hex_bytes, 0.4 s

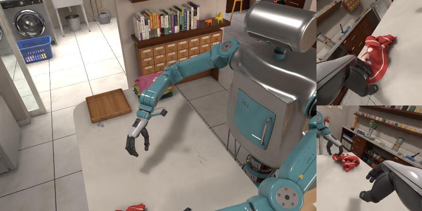R -128 776 702, 12 93 -35, -76 -14 -63, 39, tips 15 20 125, 22 74 125, 4 74 125. L -74 882 351, 0 100 0, 99 0 -15, 31, tips 15 -23 124, 21 -70 125, 4 -70 126. Base. Camera 899, -4 61 79, 100 7 0

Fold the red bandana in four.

7F77F280980080080097D8008008008008008008008008007FF800819800800800AC7800800800800800800800800800800800800
